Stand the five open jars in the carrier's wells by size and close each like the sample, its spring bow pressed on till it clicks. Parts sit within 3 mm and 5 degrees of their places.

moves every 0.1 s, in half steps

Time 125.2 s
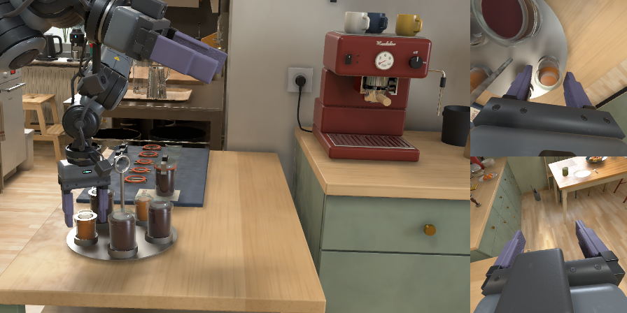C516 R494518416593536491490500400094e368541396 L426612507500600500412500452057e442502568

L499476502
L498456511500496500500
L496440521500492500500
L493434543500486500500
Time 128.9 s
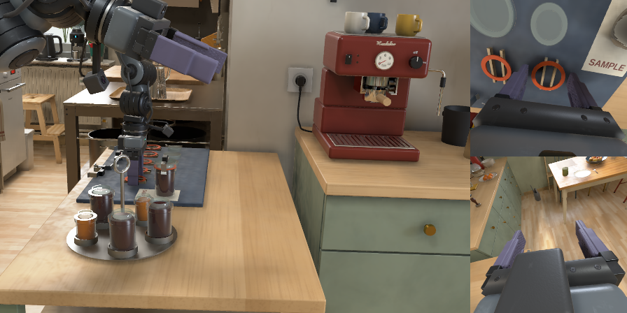C516 R494518416593536491490500400094e367541396 L436620601499600500501500400070e405486624

L500500500500500500460
L500500500500500500460
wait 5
L500500500500500500465
hold
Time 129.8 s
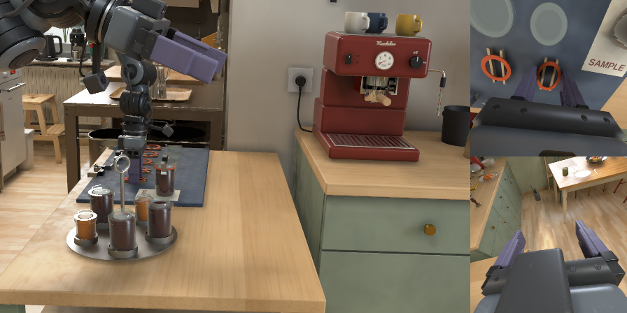C516 R494518416593536491490500400094e367541396 L436620601499600500501500400036e405486624

hold
hold
hold
hold
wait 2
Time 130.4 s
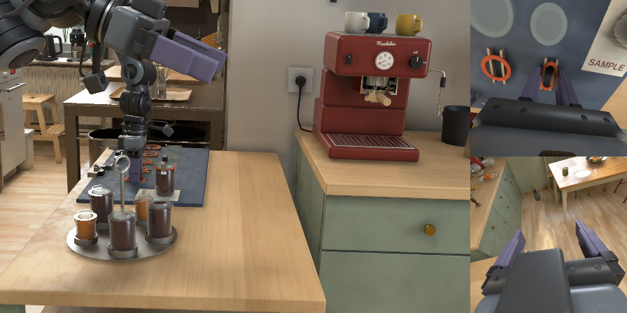C516 R494518416593536491490500400094e367541396 L436620601499600500501500400029e405486624

L500488500500500500497
L500474500
L502452497
L505432489500504500500
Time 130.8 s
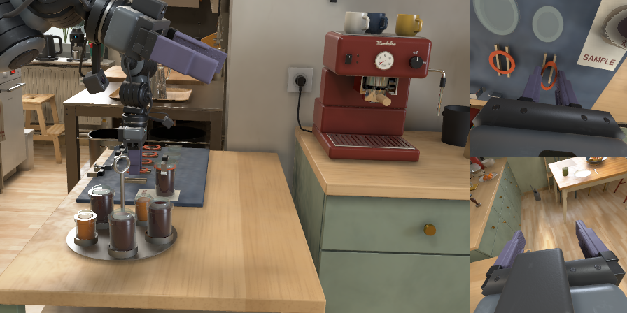C516 R494518416593536491491500400094e367541396 L437612600499600500500500400028e402482626

L513418477500508500500
L519414464500512500500
L526422445500516500500e511470502
L531434430500520500500
